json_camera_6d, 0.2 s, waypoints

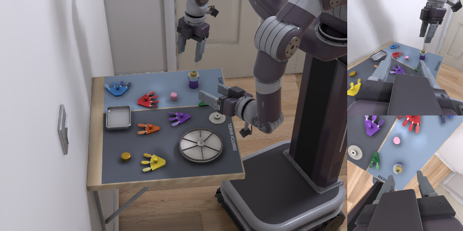R 54 -208 1805, -10 77 63, -79 -44 42, 60. L 116 -69 1627, -65 -36 67, 76 -27 59, 70. Base. Camera 1244, -3 -71 -70
{"right": {"position": [0.054, -0.208, 1.805], "rotation": [-0.601, 0.460, -0.654, -0.793, -0.444, 0.417], "gripper": 0.060}, "left": {"position": [0.116, -0.069, 1.627], "rotation": [0.029, -0.895, -0.445, 0.760, -0.269, 0.591], "gripper": 0.070}, "base": [0.000, 0.000, 0.000]}

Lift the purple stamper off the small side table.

{"right": {"position": [0.063, -0.191, 1.801], "rotation": [-0.759, 0.436, -0.483, -0.651, -0.521, 0.552], "gripper": 0.060}, "left": {"position": [0.121, -0.066, 1.630], "rotation": [-0.073, -0.829, -0.555, 0.755, -0.409, 0.512], "gripper": 0.070}, "base": [0.000, 0.000, 0.000]}
